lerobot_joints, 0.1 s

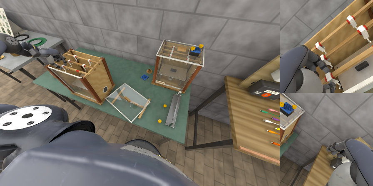R joints -7 125 28 102 111 -65 29, 496 -355 1274, 0 0 -100, 100 0 0, 96, tips 15 -12 123, 21 106 124, 4 106 125, -13 107 122, -28 104 102. L joints 56 110 -71 89 118 -42 -30, 383 654 1021, 2 3 -100, -100 1 -2, 11, tips 15 -28 124, 16 -65 126, 6 -44 67, -10 -41 60, -22 -40 55. Torso joints 719. Base. Head 21 56. Camera 116 25 1418, 52 20 -83, 36 -93 0
{"right_j1.pos": -6.9, "right_j2.pos": 124.8, "right_j3.pos": 27.8, "right_j4.pos": 102.4, "right_j5.pos": 111.3, "right_j6.pos": -65.3, "right_j7.pos": 28.6, "right_grip.pos": 100, "right_thumb_x.pos": 15.0, "right_thumb_y.pos": -12.1, "right_thumb_z.pos": 123.1, "right_index_x.pos": 21.1, "right_index_y.pos": 105.7, "right_index_z.pos": 124.2, "right_middle_x.pos": 4.0, "right_middle_y.pos": 106.3, "right_middle_z.pos": 125.3, "right_ring_x.pos": -12.5, "right_ring_y.pos": 106.7, "right_ring_z.pos": 121.6, "right_little_x.pos": -28.1, "right_little_y.pos": 104.4, "right_little_z.pos": 102.2, "left_j1.pos": 56.2, "left_j2.pos": 109.8, "left_j3.pos": -70.6, "left_j4.pos": 89.2, "left_j5.pos": 118.2, "left_j6.pos": -41.8, "left_j7.pos": -30.1, "left_grip.pos": 11, "left_thumb_x.pos": 15.4, "left_thumb_y.pos": -28.4, "left_thumb_z.pos": 124.4, "left_index_x.pos": 15.8, "left_index_y.pos": -65.1, "left_index_z.pos": 125.5, "left_middle_x.pos": 6.5, "left_middle_y.pos": -43.6, "left_middle_z.pos": 67.4, "left_ring_x.pos": -9.9, "left_ring_y.pos": -41.3, "left_ring_z.pos": 60.5, "left_little_x.pos": -21.8, "left_little_y.pos": -40.2, "left_little_z.pos": 54.7, "t1.pos": 718.8, "forward.pos": 0.0, "left.pos": 0.0, "turn_left.pos": 0.0, "pan.pos": 20.9, "tilt.pos": 56.4}

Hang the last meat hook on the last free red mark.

{"right_j1.pos": -6.9, "right_j2.pos": 124.8, "right_j3.pos": 27.8, "right_j4.pos": 102.4, "right_j5.pos": 111.3, "right_j6.pos": -65.3, "right_j7.pos": 28.6, "right_grip.pos": 100, "right_thumb_x.pos": 14.9, "right_thumb_y.pos": -12.0, "right_thumb_z.pos": 123.1, "right_index_x.pos": 21.1, "right_index_y.pos": 105.6, "right_index_z.pos": 124.3, "right_middle_x.pos": 3.9, "right_middle_y.pos": 106.3, "right_middle_z.pos": 125.3, "right_ring_x.pos": -12.6, "right_ring_y.pos": 106.7, "right_ring_z.pos": 121.6, "right_little_x.pos": -28.2, "right_little_y.pos": 104.3, "right_little_z.pos": 102.2, "left_j1.pos": 56.2, "left_j2.pos": 109.9, "left_j3.pos": -70.2, "left_j4.pos": 89.2, "left_j5.pos": 118.1, "left_j6.pos": -42.2, "left_j7.pos": -29.9, "left_grip.pos": 12, "left_thumb_x.pos": 15.6, "left_thumb_y.pos": -28.6, "left_thumb_z.pos": 124.4, "left_index_x.pos": 14.8, "left_index_y.pos": -65.9, "left_index_z.pos": 125.5, "left_middle_x.pos": 6.5, "left_middle_y.pos": -44.6, "left_middle_z.pos": 71.4, "left_ring_x.pos": -9.9, "left_ring_y.pos": -42.3, "left_ring_z.pos": 63.5, "left_little_x.pos": -21.8, "left_little_y.pos": -40.2, "left_little_z.pos": 57.8, "t1.pos": 718.8, "forward.pos": 0.0, "left.pos": 0.0, "turn_left.pos": 0.0, "pan.pos": 20.8, "tilt.pos": 56.4}
